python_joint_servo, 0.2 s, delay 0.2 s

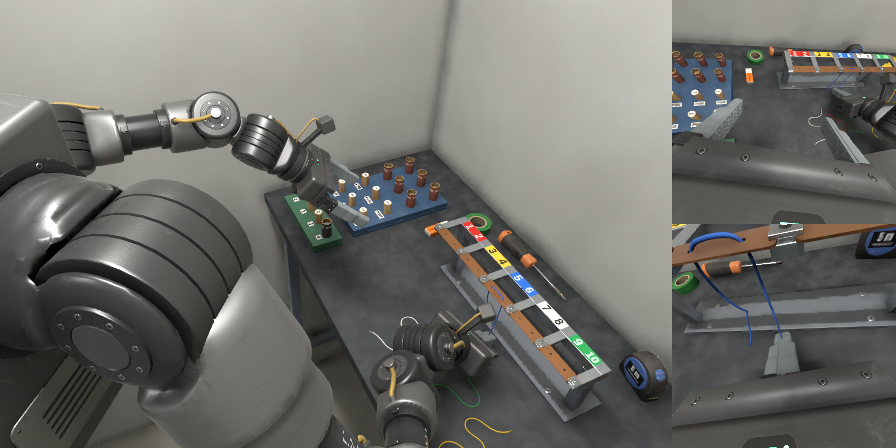R joints -5 32 -15 87 28 -43 42, 489 -556 31, 62 -53 -57, -65 -76 0, 0. L joints 61 -18 -66 43 -38 -17 -133, 600 -282 218, 28 -72 -63, -93 -36 0, 110. Torso joints 933. Camera -110 -425 813, 72 18 -67, 25 -97 0
right.servo_j([-0.095, 0.555, -0.257, 1.512, 0.496, -0.743, 0.740])
right.gripper.move(0.000)
left.servo_j([1.058, -0.321, -1.147, 0.743, -0.662, -0.293, -2.313])
left.gripper.move(0.110)
torso.move(0.933)

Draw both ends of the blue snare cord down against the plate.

pass
